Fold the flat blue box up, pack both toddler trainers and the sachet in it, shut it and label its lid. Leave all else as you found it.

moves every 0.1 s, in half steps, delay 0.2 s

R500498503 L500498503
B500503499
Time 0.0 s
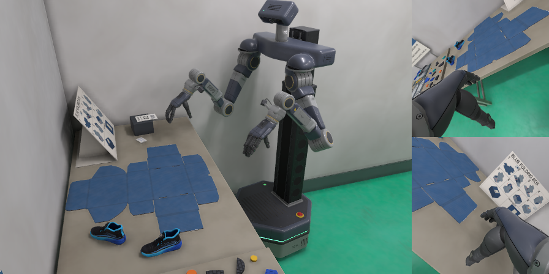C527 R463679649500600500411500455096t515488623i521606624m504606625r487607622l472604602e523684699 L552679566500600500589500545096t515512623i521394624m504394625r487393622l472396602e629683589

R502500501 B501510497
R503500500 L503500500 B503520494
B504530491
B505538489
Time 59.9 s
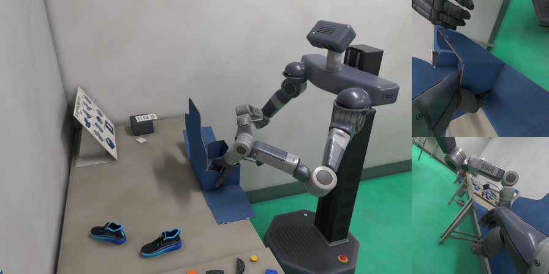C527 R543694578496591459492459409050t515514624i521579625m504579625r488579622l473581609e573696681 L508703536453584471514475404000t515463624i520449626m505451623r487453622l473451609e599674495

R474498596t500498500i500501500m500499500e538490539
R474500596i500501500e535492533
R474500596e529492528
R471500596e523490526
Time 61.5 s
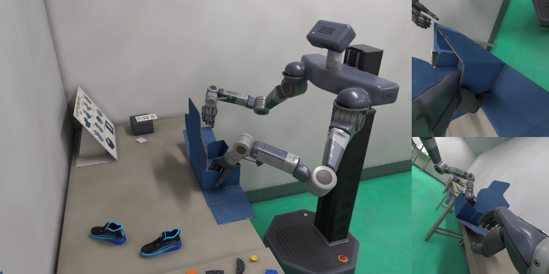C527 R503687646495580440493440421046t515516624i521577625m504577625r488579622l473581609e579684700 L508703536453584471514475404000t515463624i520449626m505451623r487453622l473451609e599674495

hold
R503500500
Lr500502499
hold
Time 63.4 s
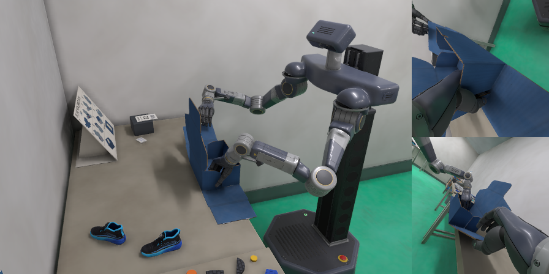C527 R501680633495580441494441420028t515525625i521567625m504567625r488568622l473570609e573682698 L508703536453584471514475404000t515463624i520449626m504452623r488453621l473451609e599674495

R509454462498494499500m500501501
R508456458497494500500m500501500
R511462453494492501500
R514468450493488499500t499501500
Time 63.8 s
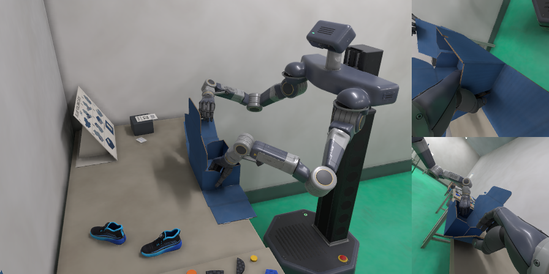C527 R503670625498580441496440420027t515526625i521567625m504567626r488568622l473570609e568678698 L508703536453584471514475404000t515463624i520449626m504452623r488454621l473451609e599674495

R512470449493488499500e472488481
R511472447492488501500e472488481
R513476444490486500500e473494476
R513482444490486500500
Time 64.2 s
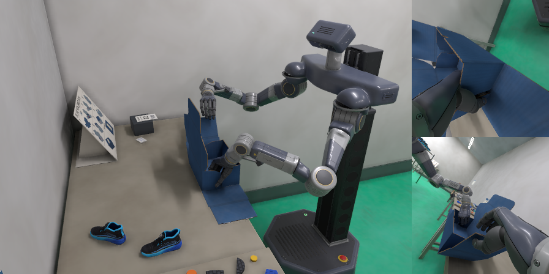C527 R505663614503577437503437423027t515525625i521567625m504568625r488568622l473570609e562675694 L508703536453584471514475404000t515463624i520449626m504452623r488454621l473451609e599674495

R513488441490488500500t500502499
R514492440488488499500
R513494441488488499500
R511498443488488499500e481506465
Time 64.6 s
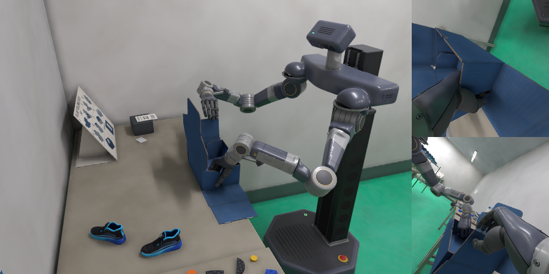C527 R508659601510572432510431428027t515526624i521567625m504568625r488568622l473570609e557675688 L508703536453584471514475404000t515463624i520449626m504452623r488454621l473451609e599674495

R507512445485488496500e485510461
R498526450485490496500e490518457
R486536469488494499500t499501500e493516464
R479540488493498499500e496510476
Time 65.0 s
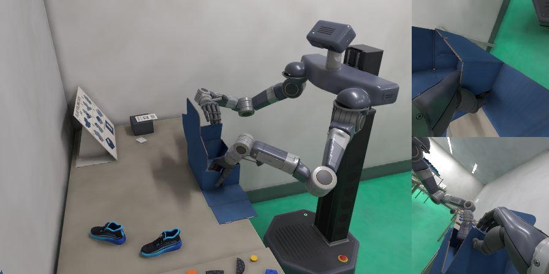C527 R510661588518565426515424437026t516526624i521567625m504568625r488568622l473570609e553677680 L508703536453583471514475404000t515463624i520449626m504452623r488454621l473451609e599674495

R487526497
Rt498498501
Lt501480492i500510496m500505496
R501500498t498496501
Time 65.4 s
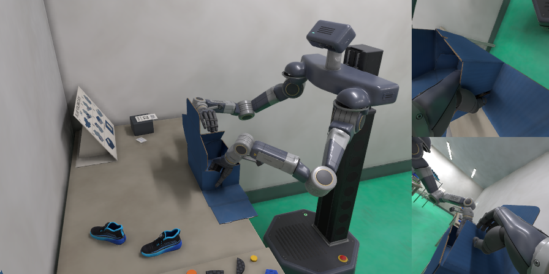C527 R506667586520561424516421441023t516529624i521567625m504568625r488568622l473570609e552680675 L508703536453583471514475404000t515463624i520449626m504452623r488454621l473451609e599674495

R497502500503500500500t498492501i500504500m500504500r500504500l500504500
R485512503515496504500t498481500i500513500m500512500r500512500l500512500 Li499508497m501503498
R475522509528492509500t499477500i500514500m500513500r500512500l500513500
R480524512528494509500t499478499i500510500r500510500
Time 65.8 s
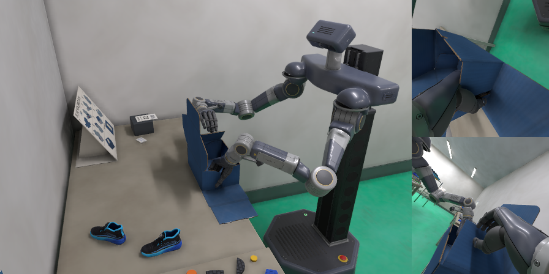C527 R506667586520563425516422439028t515527624i521569625m504570625r488570622l473572609e552679675 L508703536453583471515475404000t515464624i521450625m503452622r488454621l473451609e599674495

R491522515522498507500t501491499i500504500
R496522518518502506500t501503500m500501500
R498520516516502505500t501507500
R499518507512500504500
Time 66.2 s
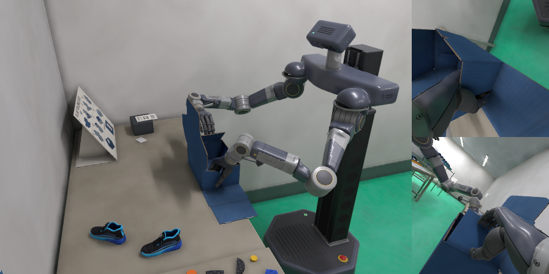C527 R502673590518577439523437426062t514505624i521582625m504582625r488582622l473584609e547671675 L508703536453583471515475404000t515464624i521450625m504452622r488454621l473451609e599674495

R500518503510500503500t501503500
R503518500512500504500i500498500
R504516495514500505500e493486502
R505516491521500506500e489476501
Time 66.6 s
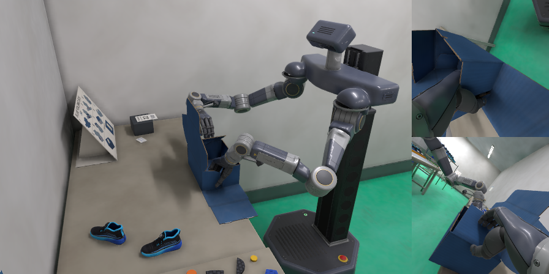C527 R501677592516583447524444420056t515512624i521582625m504582625r488582622l473584609e546670676 L508703536453583471515475404000t515464624i521450625m504452622r488454621l473451609e599674495

R504518488527500508500m500498500e485472496
R505518486528500509500
R506518489528500509500m500497500
R505524491528500509500
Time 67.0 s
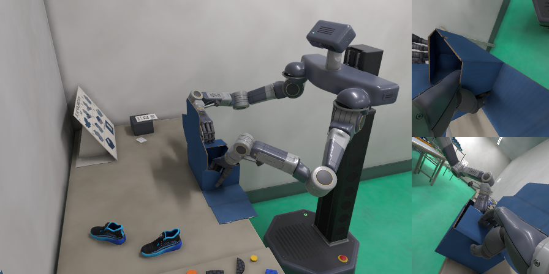C527 R501682590511591461526459413055t515512624i521581625m504583625r488582622l473584609e545666677 L508703536453583471515475404000t515464624i521450625m504452622r488454621l473451609e599674495

R505528494528500509500
R504530495529500508500
R504528495527500508500
R501516498516500505500
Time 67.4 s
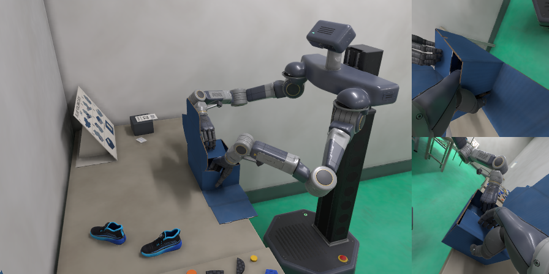C527 R502687590505598482528481406054t515512624i521581625m504580625r488582622l473584609e542661675 L508703536453583471515475404000t515464624i521450625m504452622r488454621l473451609e599674495

Ri500501500m500500501e497490498
R502502501
hold
hold
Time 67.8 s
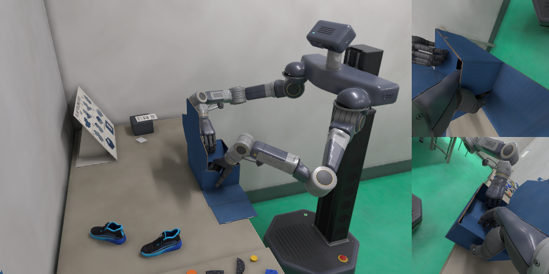C527 R502690589502600492529491405054t515512624i521581625m504581625r488582622l473584609e540657673 L508703535453583471515475404000t514464624i521450625m504452622r488454621l473451609e599674495

L502500501
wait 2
R504516498507500508500t500505500i500496500m500499500r500496500l500497500
R502532497513500515500i500495500r500495500l500496500
R503534500510500510500t500505500i500499500r500495500l500496500
R502528504t500504500i500503500r500495500l500496500
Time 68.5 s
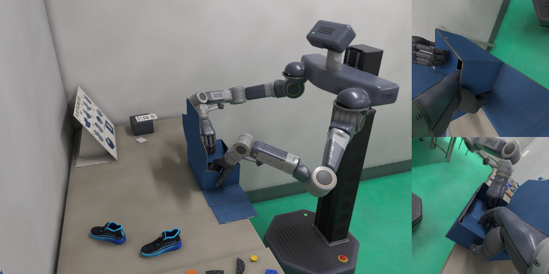C527 R502692589500600494529494405053t515513624i521581625m504581626r488581622l473583609e540657673 L508703536453583471515475404000t515464624i521450626m504452622r488454621l473451609e599674495

R499524507502502501500t500504500r500495500l500496500
R499522507r500495500l500496500
R499518507t500503500r500501500l500496500
R499514507t500503500l500496500
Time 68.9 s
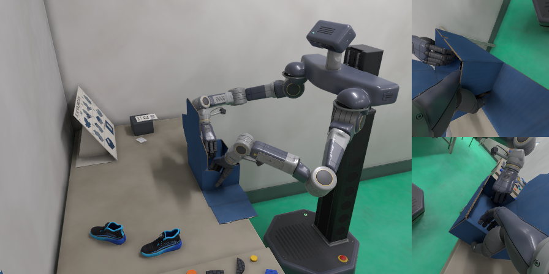C527 R501698590495600499529500404047t515518624i521580625m504580626r488575622l473578609e541659673 L508703536453584471515475404000t515464624i521450626m504452622r488454621l473451609e599674495

R499508507t500503500l500496500
R498502509t500503500l500496500e500498503
R497498510t500503500l500496500e499494504
R497496510t499503500l500495500e501494506
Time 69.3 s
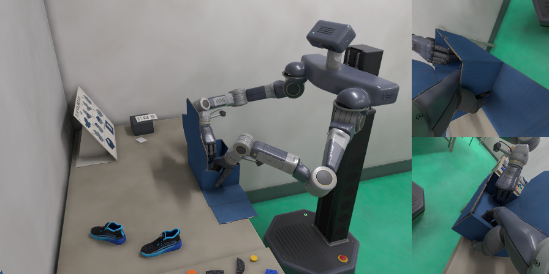C527 R501701591495600499529500404044t515522624i521581625m504580626r488576621l473573609e542661674 L508703536453584471515475404000t515464624i521450626m504452622r488454621l473451609e599674495

R499496512t499503500l499500500
R499494512t500503500l500501500
R498494509t500503500 L501500498t502480493m501505498r501502499
R498496509r500499500
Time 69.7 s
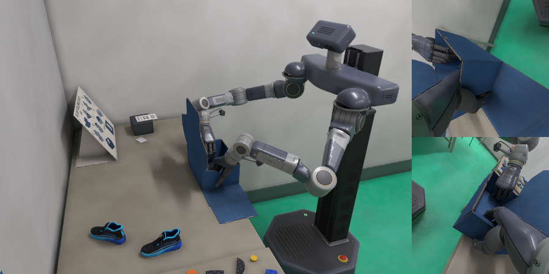C527 R500701593495600499529500404040t515525624i521581625m504580626r488577622l472571610e542660675 L508703536453584471514475404000t514464624i521450626m504452622r488454621l473451609e599674495

R499496507t500502500r500499500l500500499
Rt500502500
Rt500502500r500499500
R500498503t500502500
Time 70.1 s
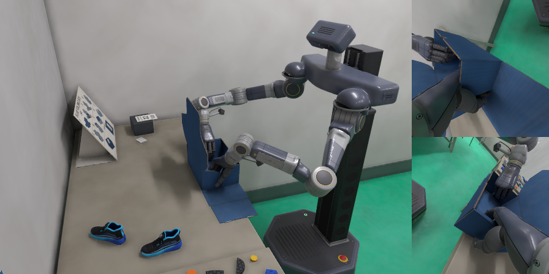C527 R500700595495600499529500404038t515528624i521581625m504580626r488578622l473573609e542659676 L508703536453583471514475404000t515464624i521450626m505452623r488453621l473451609e599674495

Rt500498500i500499500m500499500r500499500l500503501
R502498504t501512496i500492499m500495499r500497499
R502498504t503526490i499484498m500491498r500495499l500502500
Rt504534484i499479496m500488497r500494499l500499500
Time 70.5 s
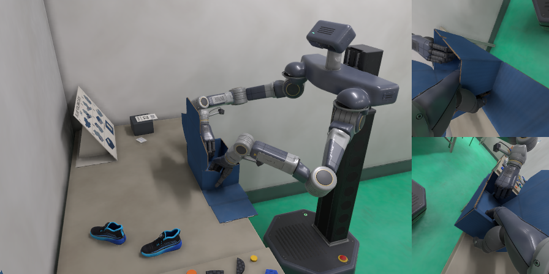C527 R500700595495600499529500404036t515529624i521580625m504580626r487579622l472576609e542659676 L508703536453583471514475404000t515464624i521450625m505451623r488453621l473451609e599674495

Rt503527486r500494499
Rt503526487i500480496m500489497r501494499l500498500
R502500501 Lt503479492i500508497m500506497
R502500501500500500500t503526487i500480496m501489498r501494499l500498500
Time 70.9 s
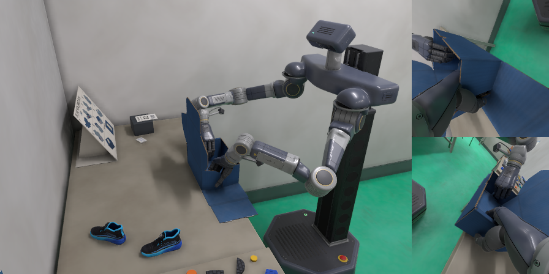C527 R500700596495600499529500404022t516539621i520576625m504577625r487576622l473576609e542659677 L508703536453583471514475404000t515464624i521450625m505451623r488453621l473451609e599674495

Rt503526487r500495499l500498500
Li499507498
R502498497t503526487i499483496m500491498r500496500l500498500
R502496497
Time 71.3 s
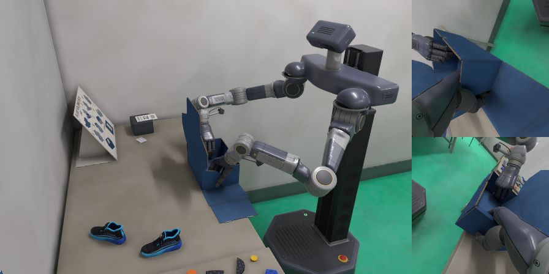C527 R500700596495600498529500404015t516542621i521571625m504572624r488572621l473574609e542660677 L508703536453583471514475404000t515464624i522450625m505452623r488453621l473451609e599674495

Ri499483495m500491498r500496500l500498500
Rt503524487i500483495m500492498r500495499l500498500
Ri500484495m500492498r500495499
Rl500498500
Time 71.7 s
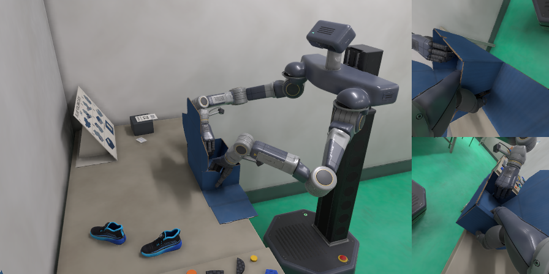C527 R500700596495600498529500404006t516546620i521567624m504568624r488569621l473571609e542660677 L508703535453583471515475404000t516463624i522449626m505452623r488454621l473451609e599674495

Rt502523487r500496499l500498500
Ri499486496
Rm500494498l500498500
Rt503524487i499485495l500498500
Rt502522488i499486495
R503500492t501515493i500490497m500497499r500498500
R504504485t500509497i500494499m500498500r500499500l500499500
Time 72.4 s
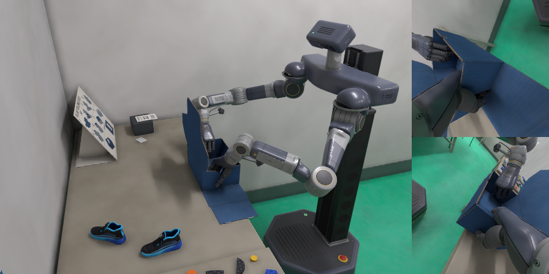C527 R500700596495600499529500404004t516547620i521565624m504566624r487566621l473568609e542659676 L508703535453583471515475404000t516463624i522449626m505452623r488454621l473451609e599674495

R503512487t500506498i500496499m500499500
R502520494t500504498i500497499m501500500 Li498510496
R504524498t499503499i500498500m500501500
R503530500500498500500t499502499i500499500
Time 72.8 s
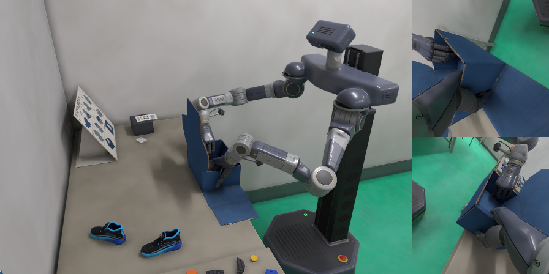C527 R500701594495600499529500404006t516545622i521565624m504566625r487567621l473567609e542660675 L508703535453583471515475404000t516463624i522448626m505452623r488455620l473451609e599674495

R501536498t500502500r500500501
R500538500
R500534503i500501500
Rt501503499r500499500
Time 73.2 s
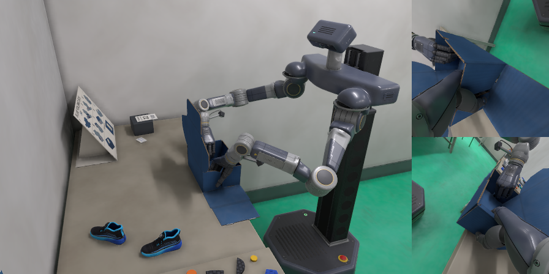C527 R500703593495600497529499404008t515543622i521565624m504567624r487566621l473567609e542662675 L508703535453583471515475404000t516463624i521448626m505452623r489455620l473451609e599674495

hold
hold
R502530504r500499500
Rt501503500 Lt501481493i499512496
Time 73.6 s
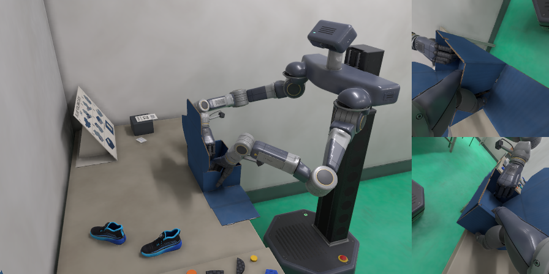C527 R500703593494600498529499404009t515542622i521566624m504567624r487566622l473567609e542662674 L508703535453583471515475404000t516463624i521448626m505452623r489455620l473451609e599674495

Rr500499500
Rr500499500
hold
R501530498t500501499
R502530491501496498500t500494501i500500501m500499501
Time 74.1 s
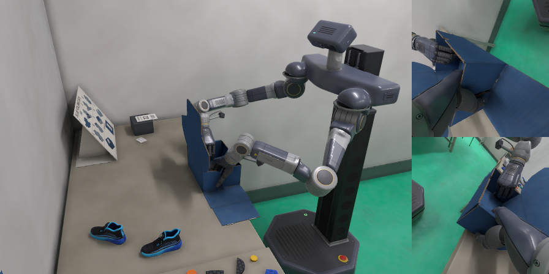C527 R500704593494600497529499404010t515542623i521566624m504567624r487565622l473567609e542662674 L508703535453583471515475404000t516463624i521448626m505452623r489455620l473451609e599674495

R502530491t500489502i500499501m500498501r500501500l500501500
R502532494504498498500t499489502
R502534497t500492501m500498500
R501536498t500496500
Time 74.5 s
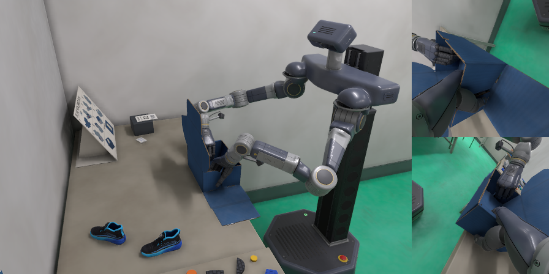C527 R500704592494600496530498405017t515534624i521565625m504566625r487565622l473567609e542663673 L508703536453583471515475404000t516463624i521448626m505453623r489455620l473451609e599674495

R501540498t500499500e499504494
R502544501 Lt500481493e500494497
R502544501
hold
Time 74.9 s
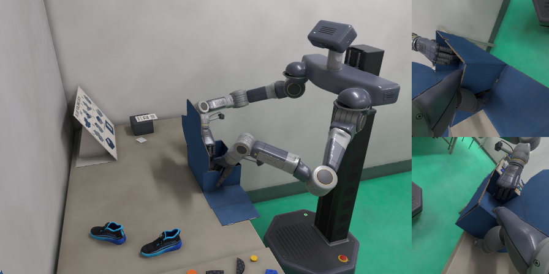C527 R500704591494600495531497405021t515528625i521565625m504565625r487565622l472567609e542663673 L508703536453583471515475404000t516463624i521448626m505453623r489455620l473451609e599674495

hold
R503528502t500506500i500495500m500495500r500495500l500495500 Lt500488496i500507498m500503498
R505516504 L498500499t500498500i500501500m500501500
R503514502t500506500i500495500m500495500r500495500l500495500 L498498499t500501500i500499500m500499500r500499500l500499500
Rt500506500i500495500m500495500r500495500l500495500 L500490500501498498500t500502500i500496501m500497500r500497500l500497500
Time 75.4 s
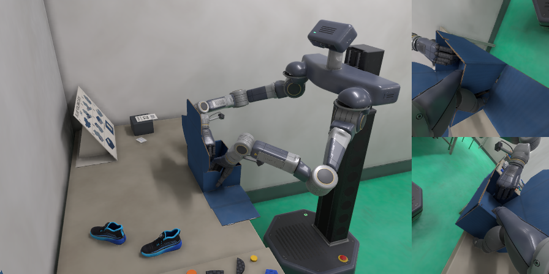C527 R500704591495600495531497405020t515529625i521564625m504564625r487564622l472567609e542662673 L508703536453583471515475404000t516463624i521448626m505452623r489455620l473451609e599673495

R504514501504500501500t500505500i500495500m500495500r500495500l500495500 L504456501506498499500t500503499i500495500m500496500r500495500l500496500
Rt500505500i500496500m500499500r500495500l500494500 L510420500513496500500t499505499i500491500m500492501r500490501l500493500
R504516505510500503500t501509497i500496498m500498498r500498499l500495500 L517416498522492497500t499514499i499482499m500487501r500479502l499482500
R501516506516500505500t503523490i499489495m501494497r501496498 L521432499528490496500t499520500i500477498m500477502r499472501l499478501e510490487
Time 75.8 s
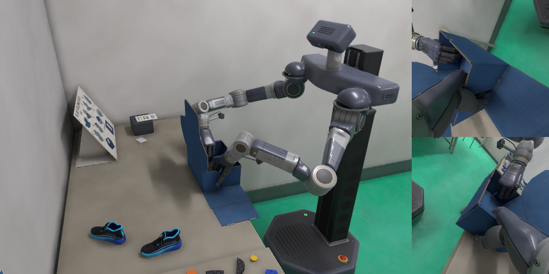C527 R500704591495600496531498405008t515536625i521558626m504558626r487558622l472560609e542662674 L508699536454584473515477404003t516466625i521447626m505450623r489453620l473449609e598672494

R501518506519502505500t505535481i499481491m501489495r501493497l502497499 L524444496531490496500t499514500l500482501e515498487
R501516506519502505500t505536480i499480491m501489495r501494498l502496499 L527450491534490496500t500506500m499485501l500488500
R502516507516502502500i498480491m500489495 L536466473534490496500i500497500r500496500l501493499
Rl500498500 L548484451532490497500
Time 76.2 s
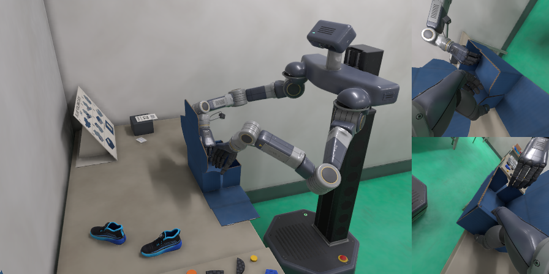C527 R500704591492600503530506405004t515539624i521557625m504557625r487557622l472556610e541660672 L513683536457589487521496402041t515483624i521425625m505429625r488426622l472427610e600669491

Rm500491497 L558496439532490497500m500499500r500499500
Rm500492497r500497499 L562502434532490495500
R501514508504500498500 L558510431532490495500l500499500e563534501
L554516428531490496500
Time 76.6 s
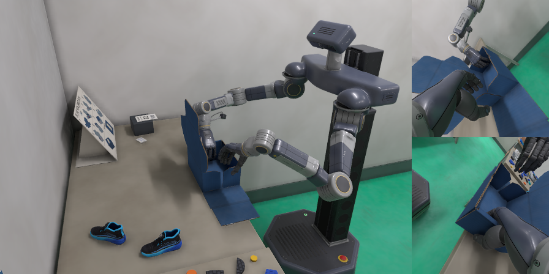C527 R500704591491599508530511405003t517537624i528554624m504555624r488555621l473554609e540658672 L523678527459591507529520407047t515484624i521422625m504422625r488422622l472420609e612677490

L548524426531490496500
R501514508t503538479i491481490l500499500 L541534428532490495500
L536542427532490495500
L532548426531490496500e524512508
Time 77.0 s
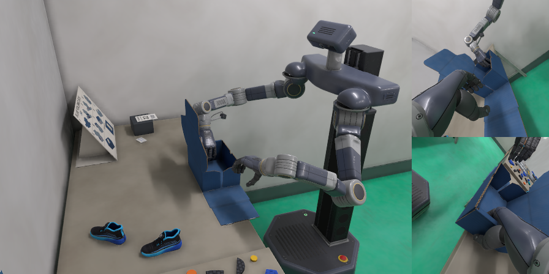C527 R500704591491599508529510405003t517537624i528554624m504555624r488555621l473554609e540658672 L535681511461588527537542417047t515484624i521422625m504422625r488422622l472420609e625685491

L530556429531490496500
L528564435526492495500
L518578458518496496500
L508584481507498498500
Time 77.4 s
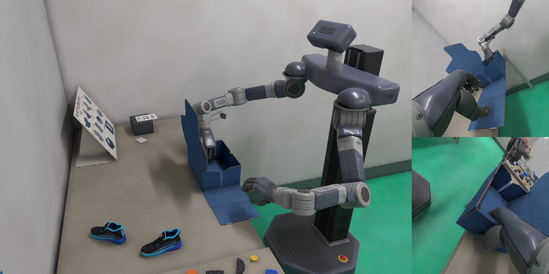C527 R500704592491599508530511405003t516537624i524555625m504556625r487555621l473554609e540658672 L543692495460580545544559433047t515484624i521422625m504422625r488422622l472420609e630689494

L502556497501498498500
hold
L499500502
hold
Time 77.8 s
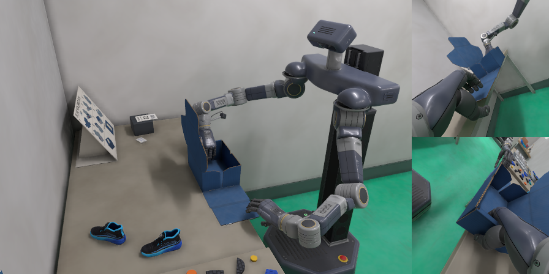C527 R500704592491599509530511405003t516537624i524555625m504556625r487555621l473554609e540658672 L545707489460576551547565440047t515484624i521422625m504422625r488422622l472420609e630691496

L498500503t500496500i500504500m500504500r500504500l500503500
L490500513500502500500t500493500i500508500m500507500r500507500l500507500
L480502522t500490499i500505500m500502500r500506500l500506500
L476502524t500498500m500502500r500502500l500502500
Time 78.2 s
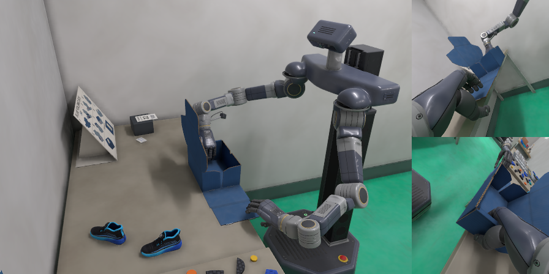C527 R500704592491599509530511405003t516537624i524555625m504556625r487555621l473554609e540658672 L545707489460576551547564440046t515484624i521422625m504422625r488422622l472420609e630691496

L477498523500502500500t500497500i500505500m500505500r500505500l500504500e491498498
L487476513m500505500l500504500
Rm501492496r501496499l502499499 L498450503t500497500i500504500m500505500l500504500
L499438507497500500500t501489498i500504499m500501499r500503500l500504500
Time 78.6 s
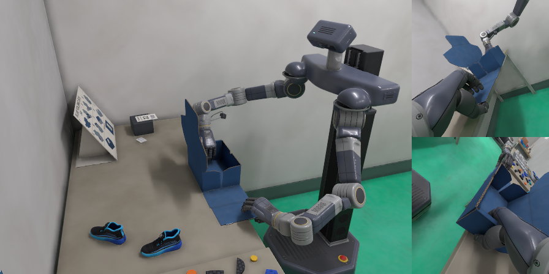C527 R500704592491599509530511405003t516537624i524555625m504556625r487555621l473554609e540658672 L541707494461576552546564439034t515477624i521429625m504428625r488428622l472426609e628691497

L497438513494500498500t502478493i500509497m500503498
L494438518492500494500t502476492i500511497m500504498
Ri496479490l501500500 L491438521492500494500t501487495i500505498m500502499e496480482
L488442529495500496500t498516505i500492503m500498502r500498500l500498500e495480484
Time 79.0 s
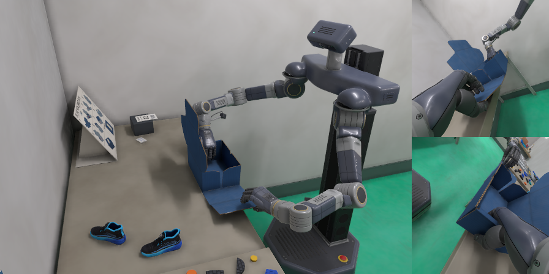C527 R500704592491599509530511405003t516538624i524555625m504556624r488555621l474554609e540658672 L540695495462578550546563437018t516468622i521436624m504433624r488433622l472431609e628689495

L487446536498502499500t498521506i500491503
Ri500482492l500500499 L485448539t498522506
L485448539500504500500t500513502i500498500
L485448542
